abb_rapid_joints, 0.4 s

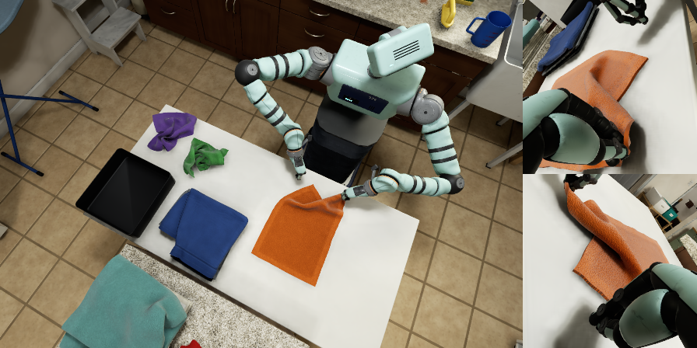R joints 114 67 -116 129 46 -38 87, 471 -104 832, 5 4 -100, 74 67 6, 0, tips 12 40 101, 20 39 105, 3 39 104. L joints 50 56 -35 125 82 -79 37, 477 115 837, 4 -5 -100, -63 77 -7, 0, tips 13 -38 105, 17 -49 105, 4 -34 100. Torso joints 158. Base. Camera 972 -49 2014, -34 -16 -93, -45 89 1
T_ROB_R: MoveAbsJ [114.1,66.9,-116.0,129.0,45.9,-37.7,87.4], vmax, fine, tool0;
T_ROB_R: g_MoveTo 0.0;
T_ROB_R: Set_thumb [11.5,39.9,101.3];
T_ROB_R: Set_index [19.7,39.2,104.5];
T_ROB_R: Set_middle [2.7,39.2,103.8];
T_ROB_L: MoveAbsJ [49.5,55.5,-34.6,124.7,82.0,-79.5,37.4], vmax, fine, tool0;
T_ROB_L: g_MoveTo 0.0;
T_ROB_L: Set_thumb [13.5,-37.8,104.8];
T_ROB_L: Set_index [17.2,-48.8,105.0];
T_ROB_L: Set_middle [4.4,-34.3,99.7];
Set_torso [158.2];
Set_base [0.0,0.0,0.0];

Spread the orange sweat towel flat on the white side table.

T_ROB_R: MoveAbsJ [112.1,67.8,-115.9,129.0,42.7,-35.4,85.2], vmax, fine, tool0;
T_ROB_R: g_MoveTo 0.4;
T_ROB_R: Set_thumb [9.6,38.4,101.6];
T_ROB_R: Set_index [21.7,43.2,105.6];
T_ROB_R: Set_middle [2.3,41.6,104.9];
T_ROB_L: MoveAbsJ [46.8,54.9,-35.5,127.5,76.7,-79.7,42.1], vmax, fine, tool0;
T_ROB_L: g_MoveTo 0.5;
T_ROB_L: Set_thumb [18.7,-76.3,79.9];
T_ROB_L: Set_index [16.5,-23.0,91.2];
T_ROB_L: Set_middle [4.1,-32.6,98.5];
